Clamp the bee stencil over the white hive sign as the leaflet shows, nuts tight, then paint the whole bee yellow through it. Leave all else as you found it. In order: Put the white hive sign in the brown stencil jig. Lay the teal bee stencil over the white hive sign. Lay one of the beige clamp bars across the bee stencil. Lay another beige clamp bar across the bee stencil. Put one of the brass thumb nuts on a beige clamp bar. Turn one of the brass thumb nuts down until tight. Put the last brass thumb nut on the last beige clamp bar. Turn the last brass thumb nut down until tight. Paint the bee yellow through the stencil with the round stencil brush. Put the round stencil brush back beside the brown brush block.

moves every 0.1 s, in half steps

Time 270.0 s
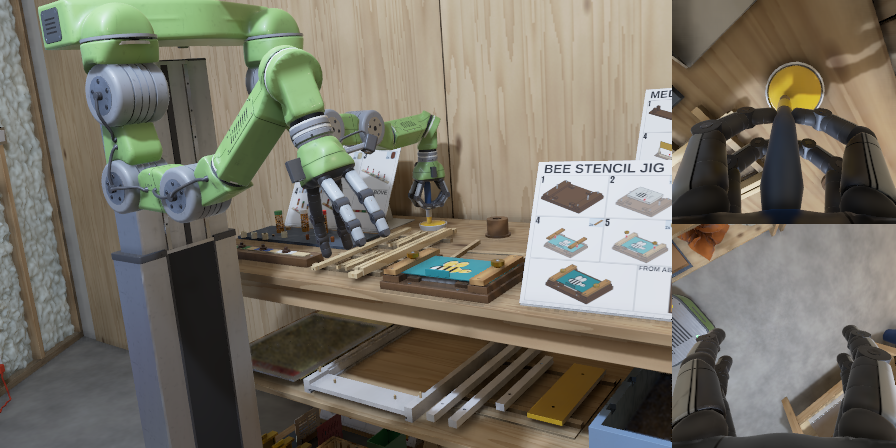C512 R500553480526594478534470411126t518426647i518574647m482574647r482426647e434538534 L562597748499600502597501524012t519514631i518486631m482495629r482505629e513528689

L497452461503496493500
L491452429506490489500
L488452406509488485500
L488458396509486485500
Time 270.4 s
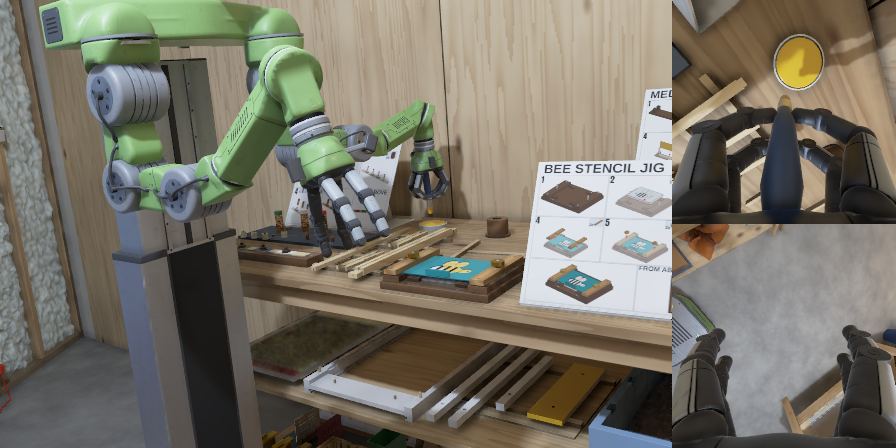C512 R499553480526594478534470411126t518426647i518574647m482574647r482426647e434538534 L561588734508599509595490530012t519514631i518486631m482495629r482505629e505536676

L487470389507486485500
L489482390505486487500
L489492388500486488500
L491498388498486491500
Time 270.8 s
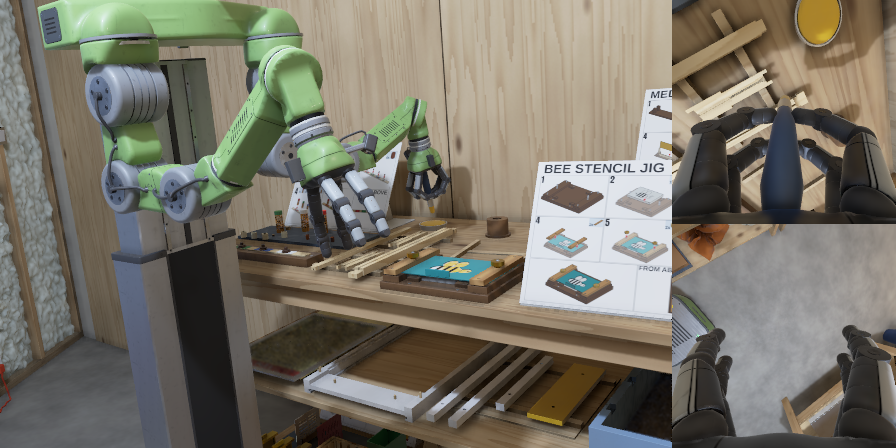C512 R500553480526594478534470411126t518426647i518574647m482574647r482426647e434538534 L559584711517598514590479539012t519514631i518486631m482495629r482505629e493545658

L491500386495484493500
L493500387491484496500
L500502386488484498500
L510500388488484500500
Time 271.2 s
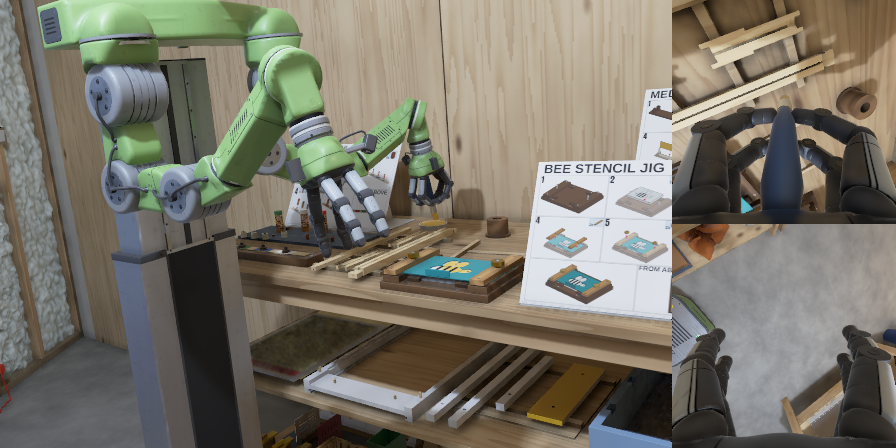C512 R499553480526594478534470411126t518426647i518574647m482574647r482426647e434538534 L559584688519598511584478549012t519514631i518486631m482495629r482505629e485550647

L519502390488486500500
L525500391488486500500
L523500390487484502500
L517500389489484506500
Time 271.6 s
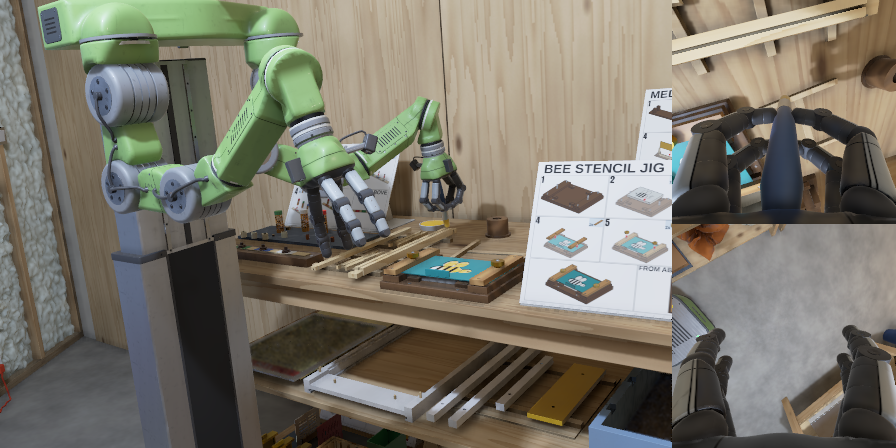C512 R500553480526594478534470411126t518426647i518574647m482574647r482426647e434538534 L563584666517598506578483560012t519514631i518486631m482495629r482505629e484551641

L512500388489486506500
L508498387489488506500
L499500388489488504500
L491500388491486504500
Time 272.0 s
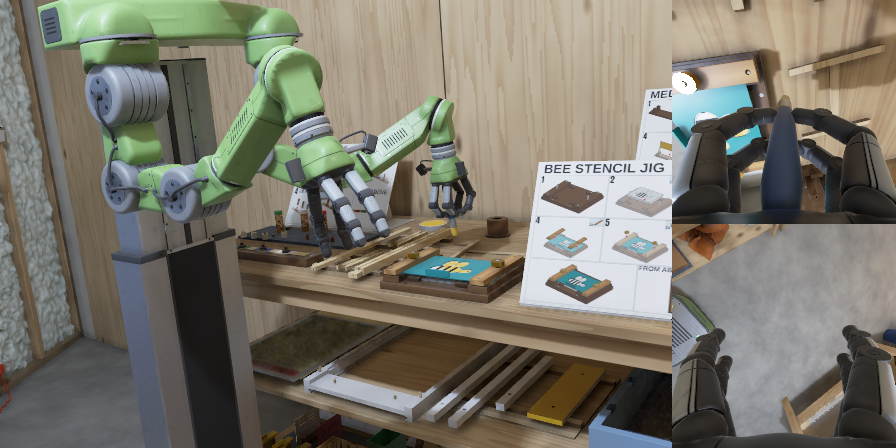C512 R500553480526594478534470411126t518426647i518574647m482574647r482426647e434538534 L564584642513599501573490568012t519514631i518486631m482495629r482505629e485551637

L480506392493486507500
L470512394492486509500
L456518400493488513500
L449522405495488515500
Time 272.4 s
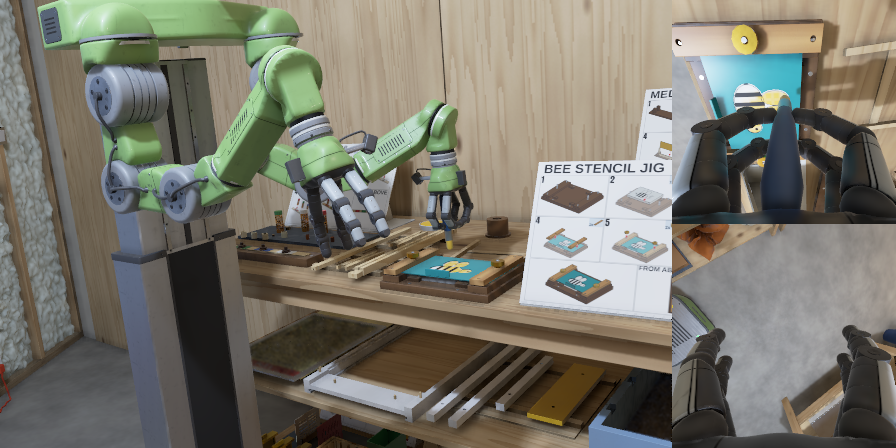C512 R499553480526594478534470411126t518426647i518574647m482574647r482426647e434538534 L557587621506600499566497575012t519514631i518486631m482495629r482505629e483552633

L454526422495490513500
L462532444496492509500
L475532469497496506500i501528478
L490530488i501528478
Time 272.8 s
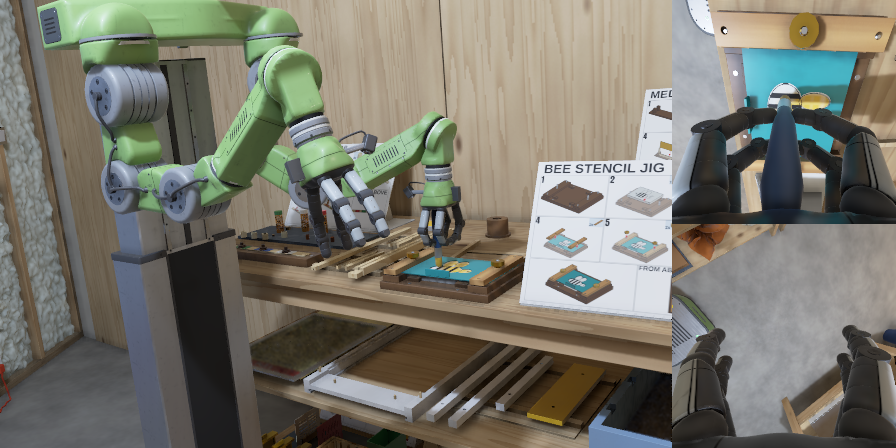C512 R499553480526594478534470411126t518426647i518574647m482574647r482426647e434538534 L550593611500600498563502578012t519514631i518486631m482495629r482505629e480555632

L498518508i501528478
L500506522i501528478
L498504522i502528478
Li502528478
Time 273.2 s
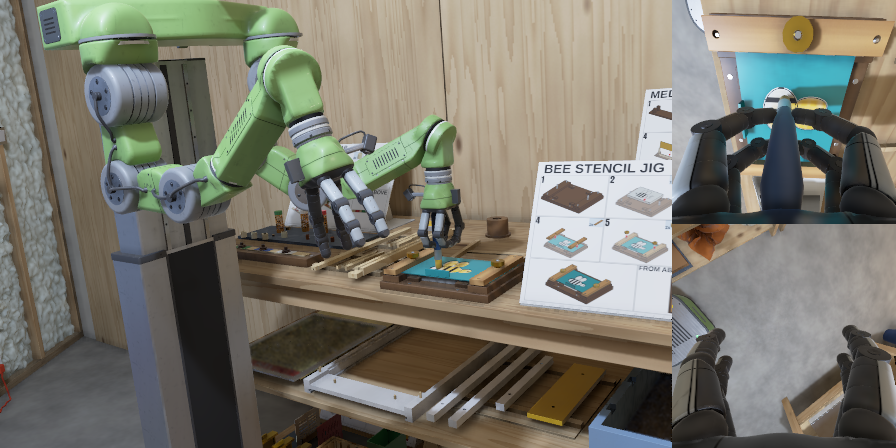C512 R499553480526594478534470411126t518426647i518574647m482574647r482426647e434538534 L551595613500600497563502578012t519514631i518486631m482495629r482505629e480556632

Li502528478
L499504504i502528478
Li502528479
L495504507i502528479
L490504510i502528479
L483504505i502528478
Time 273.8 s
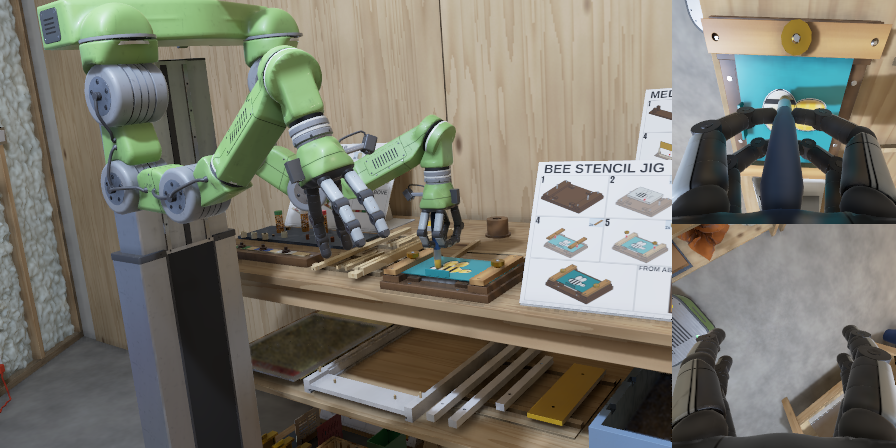C512 R499553480526594478534470411126t518426647i518574647m482574647r482426647e434538534 L550595614500600497563502578012t519514631i518486631m482495629r482505629e479556633

Re500502500 L477504493i502528478e481494502
L479504482i502528478
L488504475i502528478
L499504471i502528478
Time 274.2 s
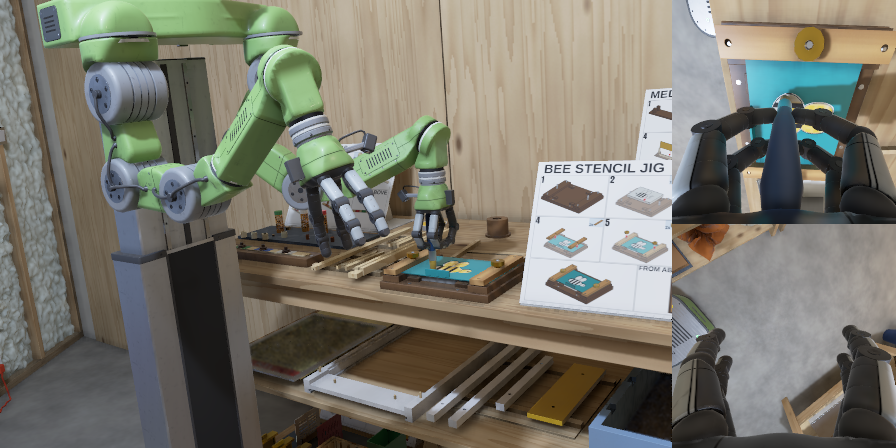C512 R499553480526594478534470411126t518426647i518574647m482574647r482426647e434538534 L547595611500600498563502578012t519514631i518486631m482495629r482505629e476555633

L508504471i502528478
L514504478i502528478
L519504487i502528478
L522504500i502528479
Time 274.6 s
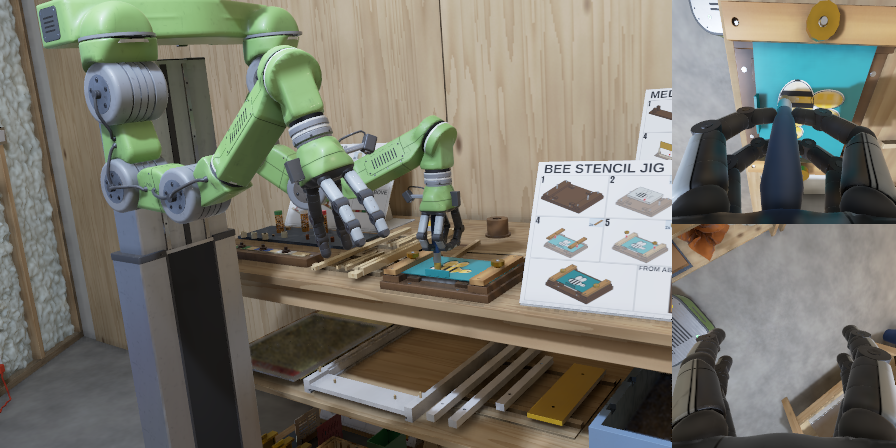C512 R499553480526594478534470411126t518426647i518574647m482574647r482426647e434538534 L550595607500600498563502578012t519514631i518486631m482495629r482505629e480555631

L522504510i502528479
L521504520i502528479
L515504527i502528479
L508504532i502528478
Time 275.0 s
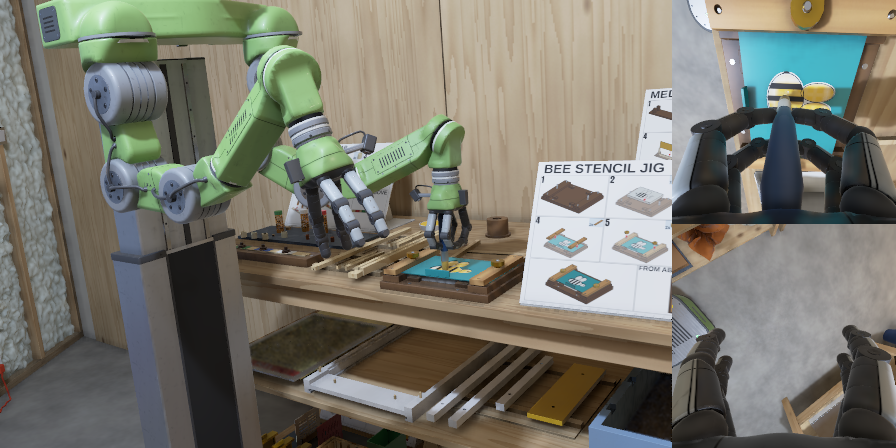C512 R499553480526594478534470411126t518426647i518574647m482574647r482426647e434538534 L554595609499600497563503578012t519513631i518486631m482495629r482505629e484555631

L500504533i503528479
L488504528i503528479
L479504522i503528479
L473504513i503528478
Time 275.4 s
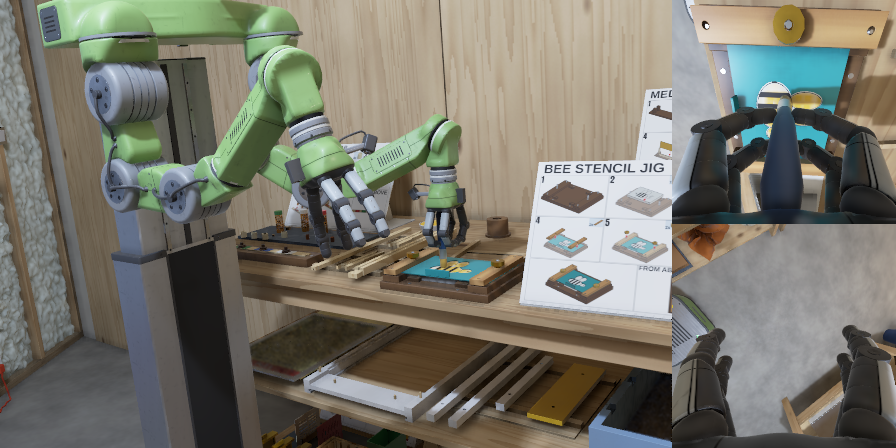C512 R499553480526594478534470411126t518426647i518574647m482574647r482426647e434538534 L553595614500600497563502578012t519514631i518486631m482495629r482505629e481555632

L469504504i503528478
L471504492i503528478
L474504485i503528478
L482504478t499482487i503528478
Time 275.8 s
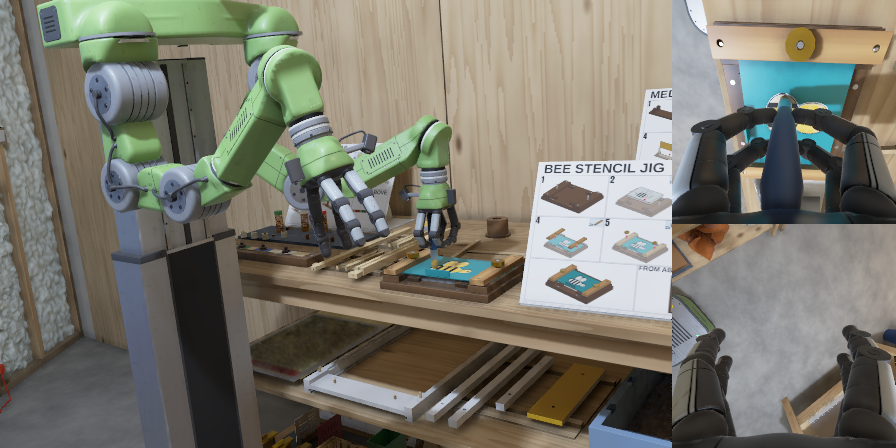C512 R499553480526594478534470411126t518426647i518574647m482574647r482426647e434538534 L548595613501600497563502578012t519514631i518486631m482495629r482505629e477555633

L491504472i503528478
L502504470i503528478
L509504473i503528479
L518502483i503528479
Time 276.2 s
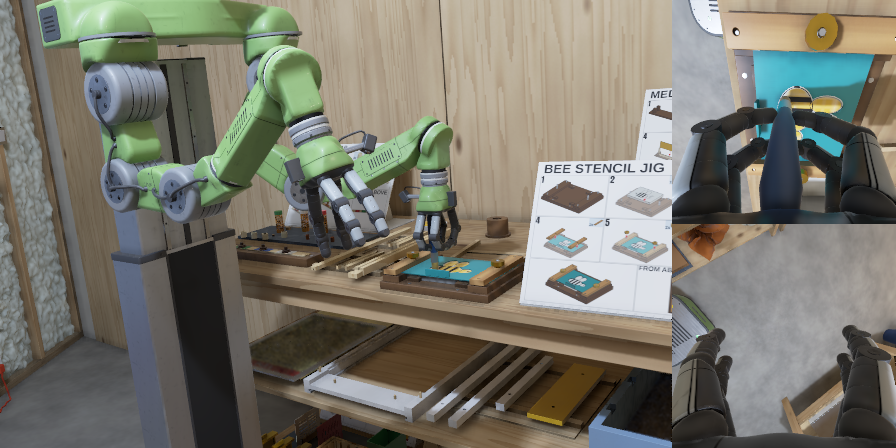C512 R499553480526594478534470411126t518426647i518574647m482574647r482426647e434538534 L548595608500600498563502578012t517514631i518486631m482495629r482505629e478555632

L522502492t502482488i503528479
L524504505i503528479
L523504517i503528479
L518504524500500500500i503528479
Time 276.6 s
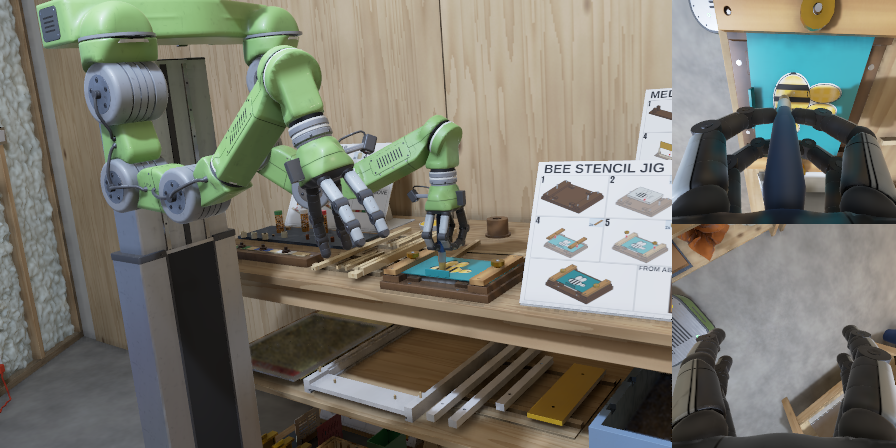C512 R499553480526594478534470411126t518426647i518574647m482574647r482426647e434538534 L553595607499600497563503578012t519514631i518486631m482495629r482505629e483555630

L513504529i503528479
L504504531t499482487i503528479
L496504532i503528479
L485504526i503528479
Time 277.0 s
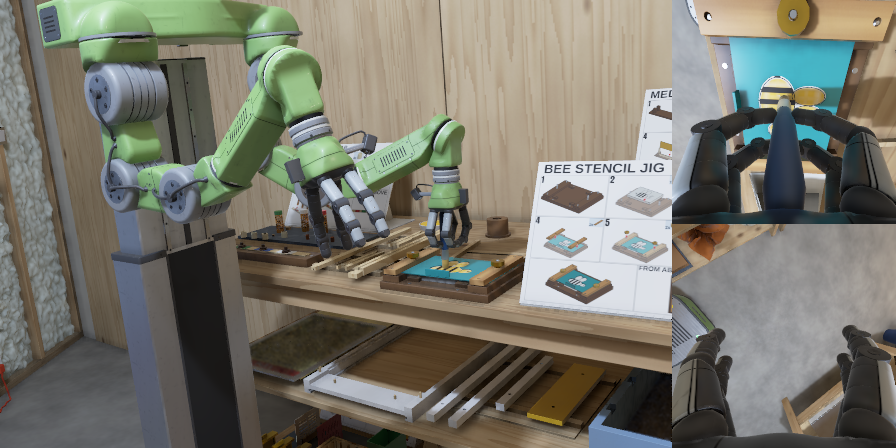C512 R499553480526594478534470411126t518426647i518574647m482574647r482426647e434538534 L554595612499600497563503578012t518514631i518486631m482495629r482505629e483555631

L478504520i503528478
L472504509i503528479
L469504500i503528479
L472504488i503528479
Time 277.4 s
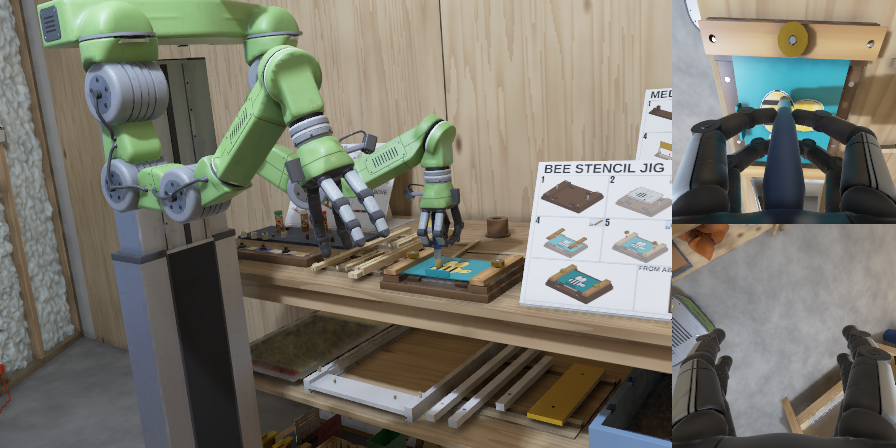C512 R499553480526594478534470411126t518426647i518574647m482574647r482426647e434538534 L550595615500600497563502578012t518514631i518486631m482495629r482505629e478555633

L477504481i503528479
L486504477i503528479
L495504473i503528479
L505504473i503528479
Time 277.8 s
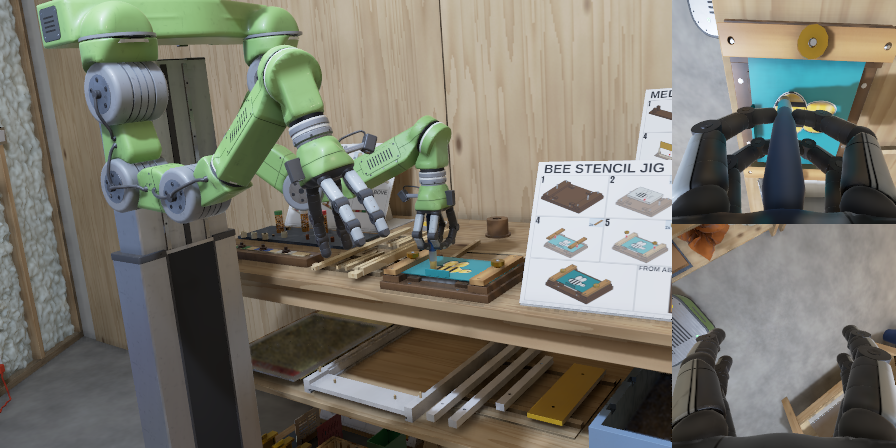C512 R499553480526594478534470411126t518426647i518574647m482574647r482426647e434538534 L547595610500600498563502578012t518514631i518486631m482495629r482505629e477555632

L511504474i503528479
L515504476i503528479
L516504481i503528479
L519504487i503528479
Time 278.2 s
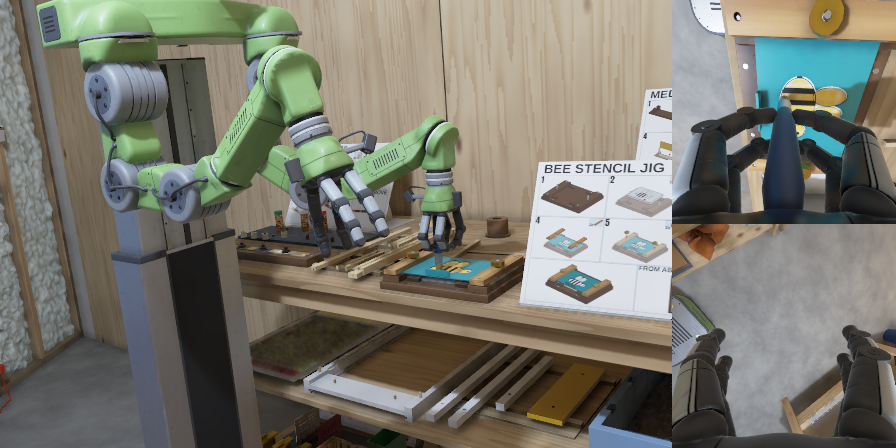C512 R499553480526594478534470411126t518426647i518574647m482574647r482426647e434538534 L550595605499600498563502578012t518514631i518486631m482495629r482505629e481555630

L520502492i503528479
L520504502i503528479
L518504512i503528479
L512504523i503528479
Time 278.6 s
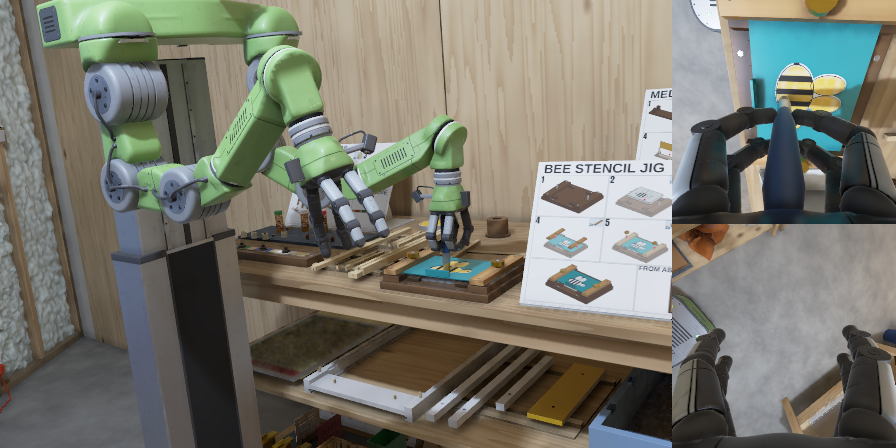C512 R499553480526594478534470411126t518426647i518574647m482574647r482426647e434538534 L554595605499600497563503578012t518514631i518486631m482495629r482505629e485555629

L503504527i503528479
L493504525i503528479
L484504519i503528479
L478504510i503528479
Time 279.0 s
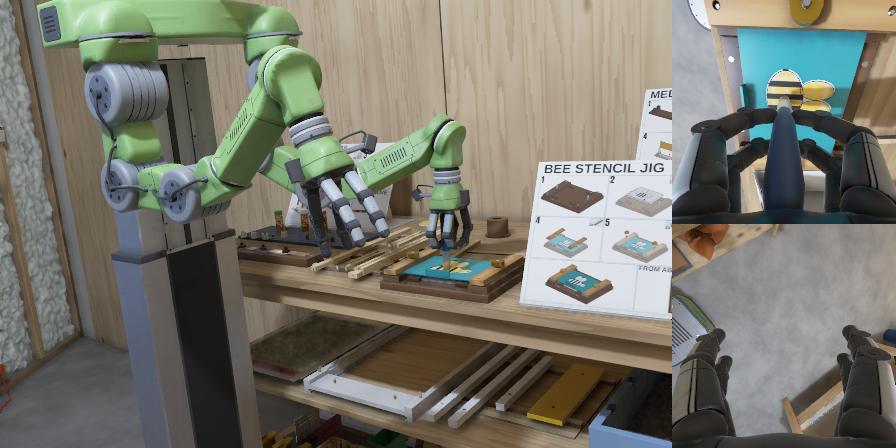C512 R499553480526594478534470411126t518426647i518574647m482574647r482426647e434538534 L554595609500600497563503578012t518514631i518486631m482495629r482505629e484555631

L473504501i503528479
L478504490i503528479
L483504480i503528479
L496504479i503527479
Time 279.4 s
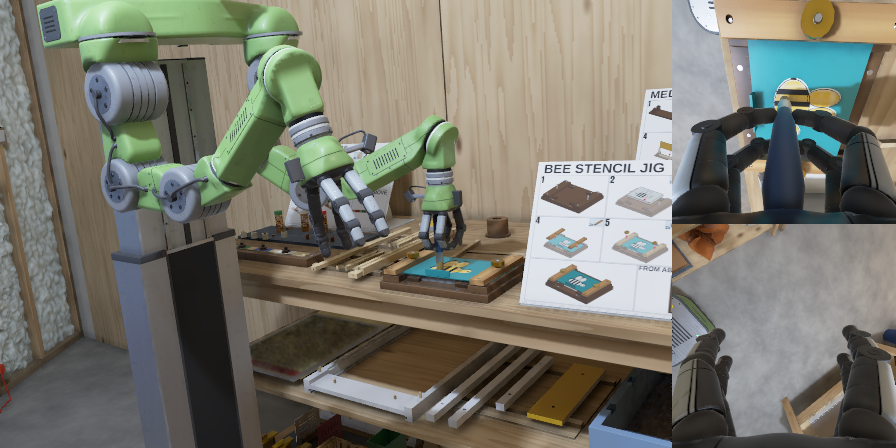C512 R499553480526594478534470411126t518426647i518574647m482574647r482426647e434538534 L550595607500600498563502578012t518514631i518486631m482495629r482505629e481556631

L506504481i502527479
L509504487i502528479
Li502528479
Li502528479
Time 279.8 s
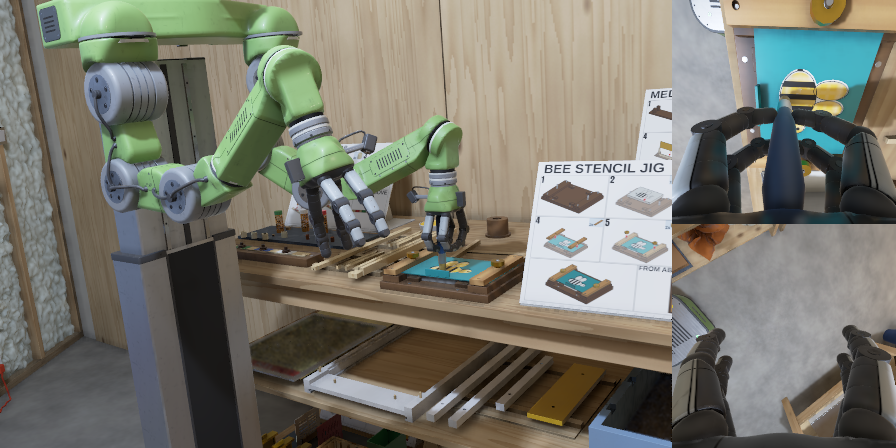C512 R499553480526594478534470411126t518426647i518574647m482574647r482426647e434538534 L552595604499600498563502578012t518514631i518486631m482495629r482505629e483555630

Li502528479
L498502502i502528479
L499488504i502528479
L500470508498504498500i502528479
L514460535501522494500i502528479
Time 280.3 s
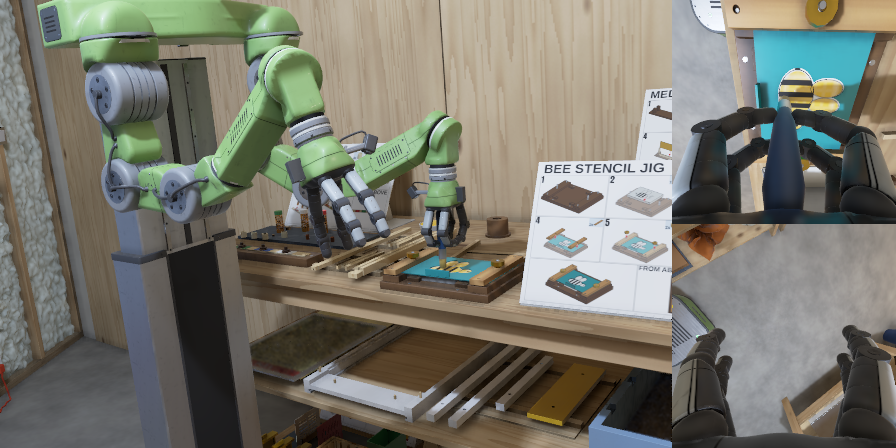C512 R500553480526594478534470411126t518426647i518574647m482574647r482426647e434538534 L552591605500600497565502576012t518514631i518486631m482495629r482505629e483554630

L527462568503540493500i502528479
L537470591504554491500i502528479
L540476599505558487500i502528479
L541484604507560485500i502528479
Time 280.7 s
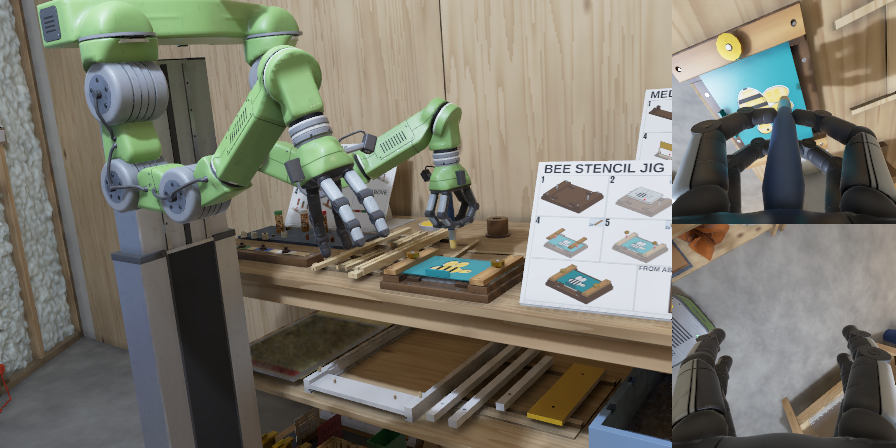C512 R499553480526594478534470411126t518426647i518574647m482574647r482426647e434538534 L560585624507600498588495547012t518514631i518486631m482495629r482505629e484549633

L541492604511562486500i502528479
L543496602513562486500i502528479
L543498602515560487500i502528479
L543498602517560487500i502528479
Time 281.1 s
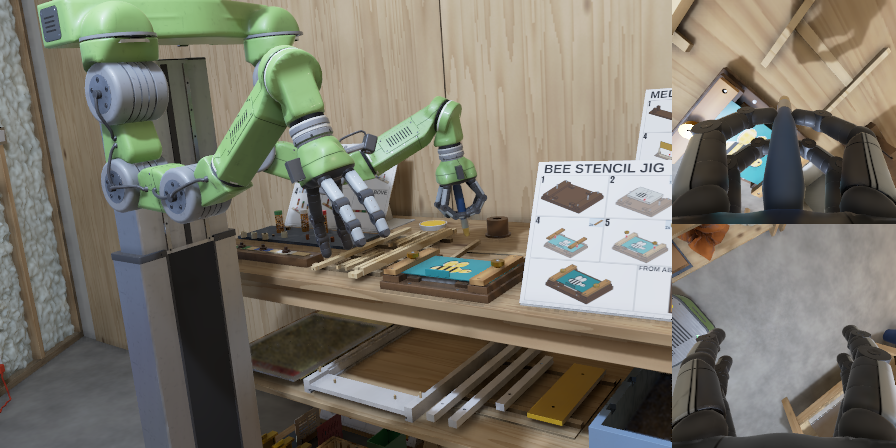C512 R499553480526594478534470411126t518426647i518574647m482574647r482426647e434538534 L570585645516599501599484504012t518514631i518486631m482495629r482505629e487548637

L543498602518560489500i502528479
L541498602520560494500i502528479
L543498602519560496500i502528479
L543496602518560500500i502528479
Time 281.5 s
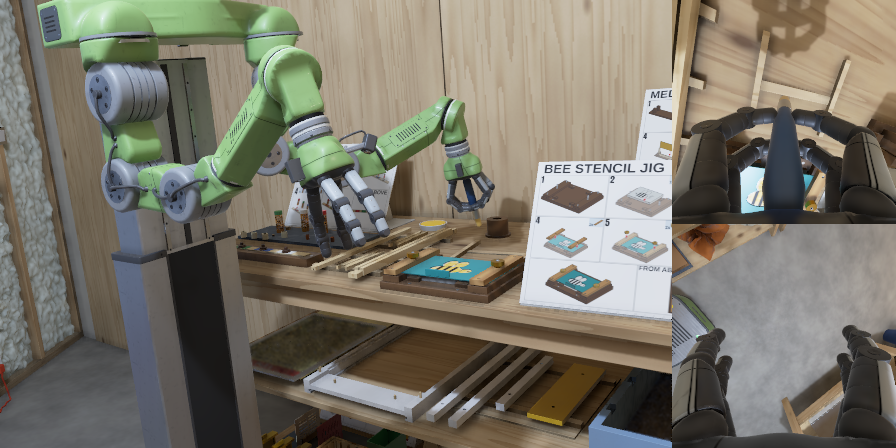C512 R499553480526594478534470411126t518426647i518574647m482574647r482426647e434538534 L580585666521598505590483460012t518514631i518486631m482495629r482505629e494546642

L545496603518560503500i502528479
L545498603515560507500i502528479
L545498603512560512500i502528479
L545496603509560516500i502528479
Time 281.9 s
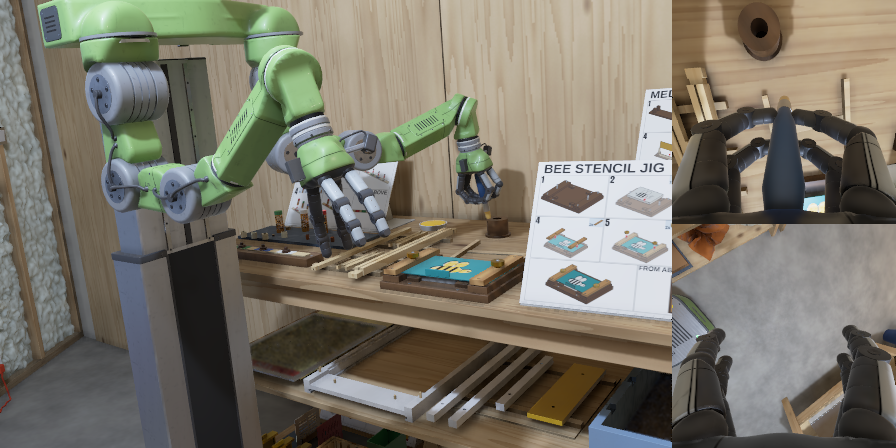C512 R500553480526594478534470411126t518426647i518574647m482574647r482426647e434538534 L590585687515599506566494425012t518514631i518486631m482495629r482505629e508538652

L545494603504560519500i502528479
L541496594500556520500i502528479
Re502498498 L537494583500550518500i502528479e585434565
L530496567499540514500i502528479
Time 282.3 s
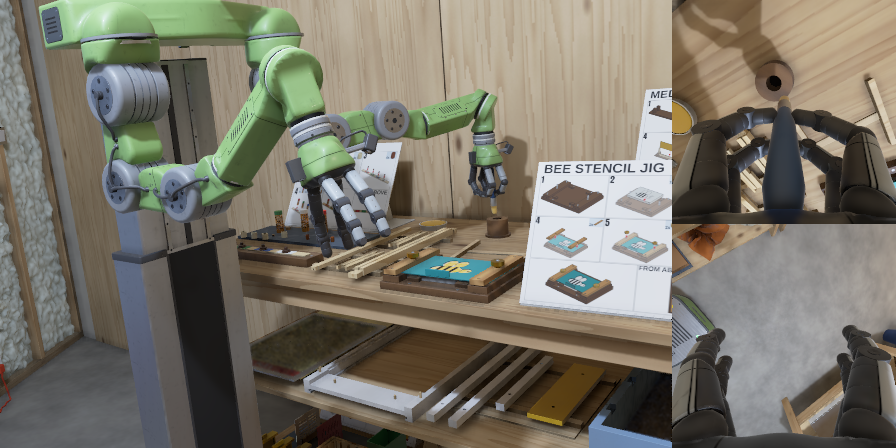C512 R500553480526594478534470411126t518426647i518574647m482574647r482426647e434538534 L598586706502600502533502406012t518514631i518486631m482495629r482505629e527523667

L521504547500528510500i502528479
L511504527501518506500i502528479
L502504509i502528479
Li502528479
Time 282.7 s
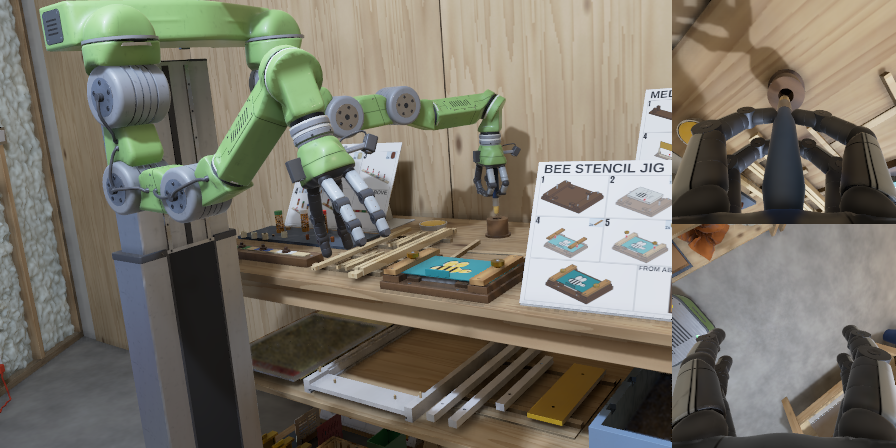C512 R500553480526594478534470411126t518426647i518574647m482574647r482426647e434538534 L601587711497600502523503403012t518514631i518486631m482495629r482505629e535515673

L496498497500500498500i502528479
Li502528479
Li502528479
L498502500i502528479
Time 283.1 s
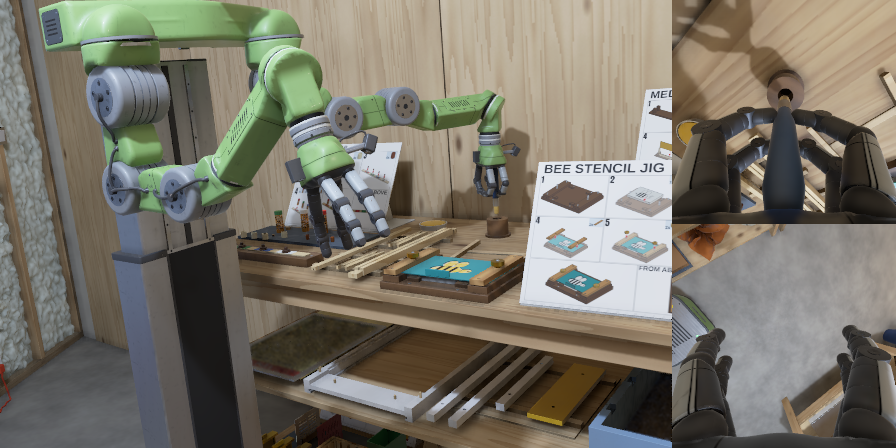C512 R500553480526594478534470411126t518426647i518574647m482574647r482426647e434538534 L601587711498600502522502403012t518514631i518486631m482495629r482505629e534516673

L498510500498500498500i502528479
L498518498496500497500i502528479
L496522499i502527479
L496522499i502527479
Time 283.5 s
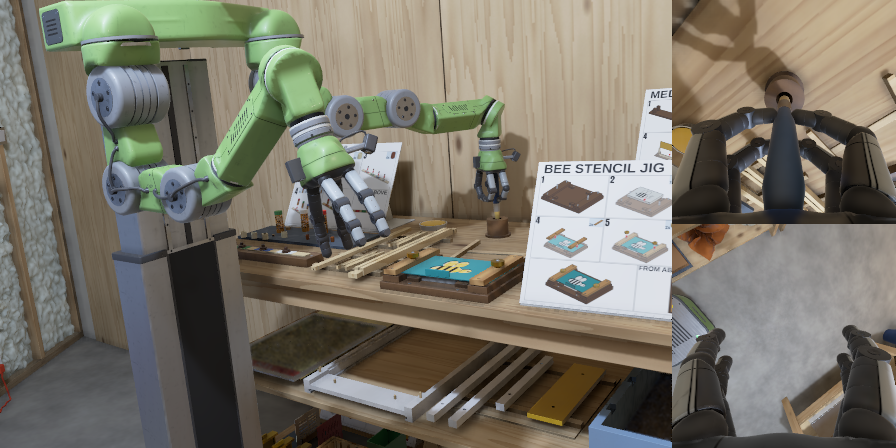C512 R500553480526594478534470411126t518426647i518574647m482574647r482426647e434538534 L601591711498600500522501403012t518514631i518486631m482495629r482505629e535517673

L496526499i502528479
L496532499i502528479
L496536499i502528479
L496534499i502527479
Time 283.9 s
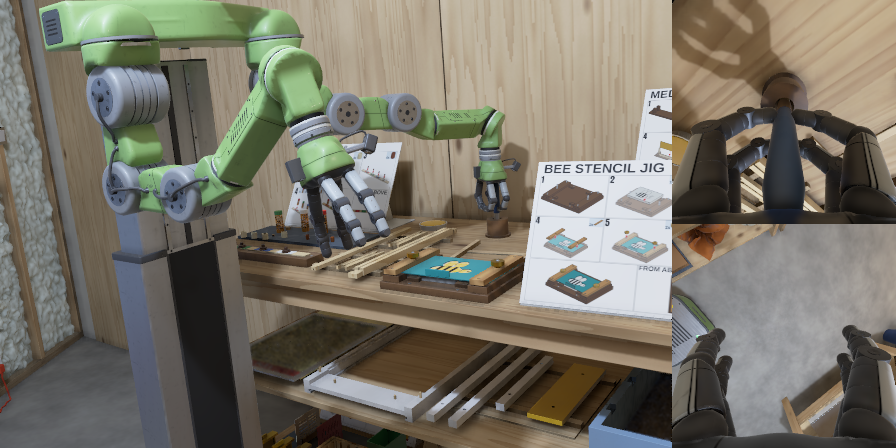C512 R500553480526594478534470411126t518426647i518574647m482574647r482426647e434538534 L601599711498600500522501403012t518514631i518486631m482495629r482505629e535519674

L498526500i502527479
L496516499i502527479
Li502528479
Li502528479
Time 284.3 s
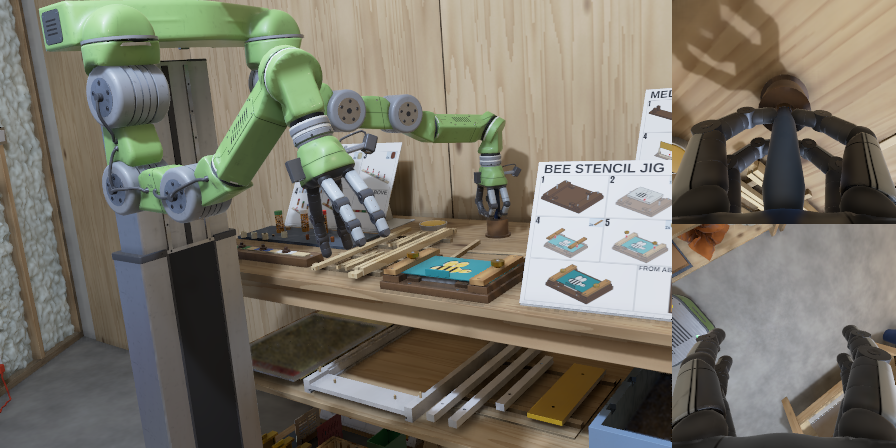C512 R499553480526594478534470411126t518426647i518574647m482574647r482426647e434538534 L601601711499600500522501403012t518514631i518486631m482495629r482505629e536520674

Li502528479
Li502527479
Lt500489493i501517490m500514491r500486491
Lt500499499i500502499m500502499r500498499
Lt500501500i500499500m500499500r500501500
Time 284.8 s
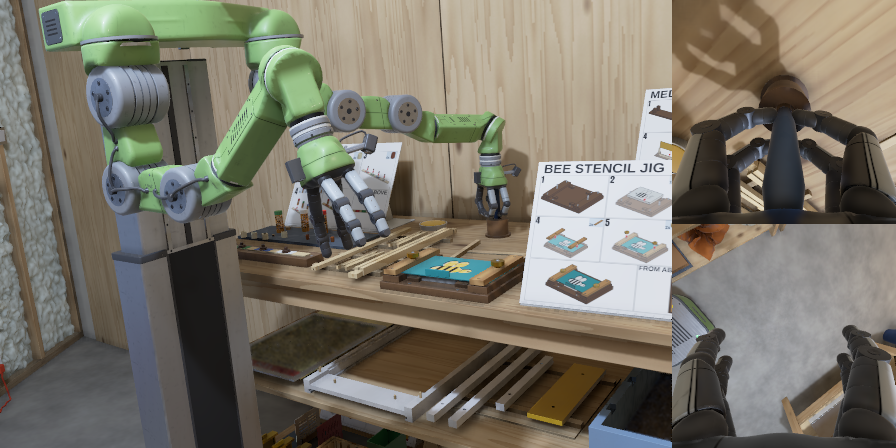C512 R500553480526594478534470411126t518426647i518574647m482574647r482426647e434538534 L601601711499600500522501403013t518515631i518485632m482494630r482505629e536520674

Lt500502500m500499500r500501500
Lt500502500i500498500m500499500r500501500
Lt500502500i500498500m500498500r500502500
Lt500508500i500493499m500489500r500511500
Lt501510500i500490499m500485500r500516500
Lt501507500i500493499r500514501
